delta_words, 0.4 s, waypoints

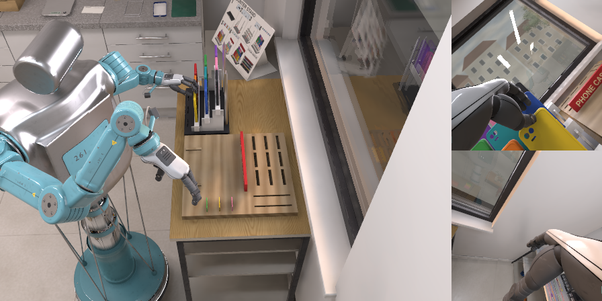R -123 859 646, 0 100 0, 84 0 -54, 96, tips 15 -12 123, 21 106 124, 4 106 125. L -159 1253 1460, 68 73 -4, -72 68 14, 21, tips 15 -38 124, 21 -75 125, 4 -74 125. Base. Camera 1466, 0 75 67, 100 0 0

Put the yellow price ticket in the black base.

R right 0 L left 1 up 8 tipaway 0t500500500i500500500m500501500 B500500500
